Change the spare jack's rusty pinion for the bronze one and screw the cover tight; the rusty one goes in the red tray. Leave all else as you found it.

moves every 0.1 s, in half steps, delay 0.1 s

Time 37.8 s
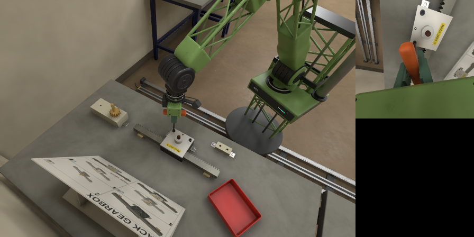C554 R503662361500600500480500402017e585535413

R500500500500580500500
R500500500500578500500
R500498500500578500500
R500500500500578500500
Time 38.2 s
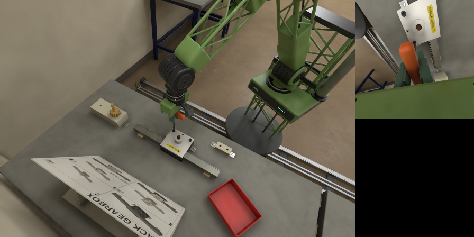C554 R503662361500600500433500426017e585535413

R500500500500578500500
R500500500500578500500
R500500500500580500500
R500500500500580500500
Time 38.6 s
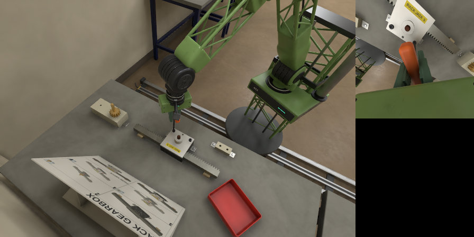C554 R503662361500600500401500484017e585535413

R500500500500578500500
R500502500500560500500
R500508500500528500500
R500512500
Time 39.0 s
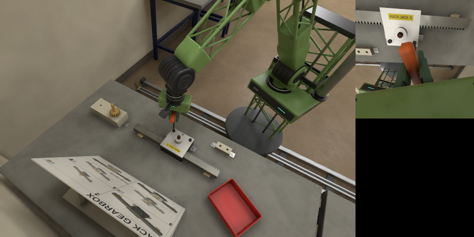C554 R503662361500600500403500526017e585535413

R500510500
R500506500
hold
hold
R500500500500466500500
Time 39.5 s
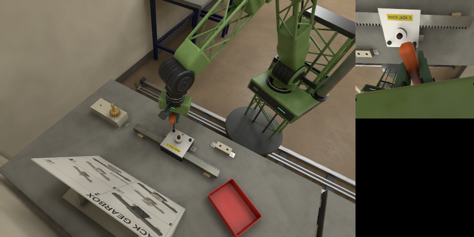C554 R503664361500600500404500526017e584536413

R500500500500432500500
R500500500500422500500
R500500500500420500500
R500500500500420500500
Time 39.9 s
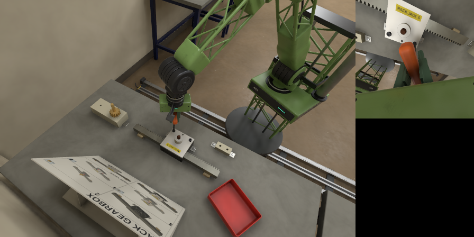C554 R503664361500600500402500479017e584536413

R498500500500420500500
R498500500500420500500
R500500500500420500500
R500500500500420502500
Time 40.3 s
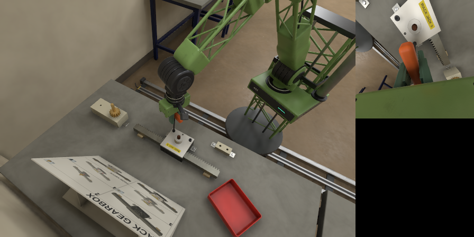C554 R503664361501600500433500426017e584536413

R500500500500420502500
R500500500500422500500
R500500500500422500500
R500500500500420500500
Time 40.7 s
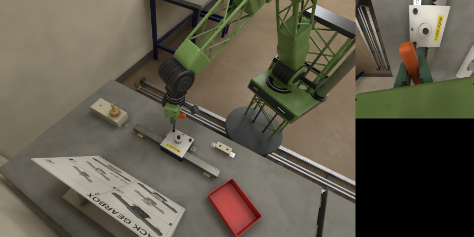C554 R503664361500600500487500401017e584536413

R500500500500420500500
R498500500500420500500
R500500500500420500500
R500500500500420500500
